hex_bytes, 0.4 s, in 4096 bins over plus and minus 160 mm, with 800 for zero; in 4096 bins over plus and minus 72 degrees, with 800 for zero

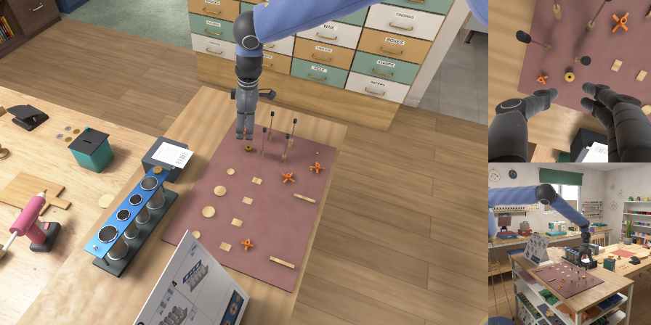R 22 786 793, -1 100 0, -8 0 -100, 42, tips 0 -33 177, 15 32 179, -15 32 178. Base. Camera 909, 2 77 63, 100 -2 0

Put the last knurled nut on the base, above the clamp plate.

83A7CAA447FD7FC7BBB87800800800800800800800800800800800800
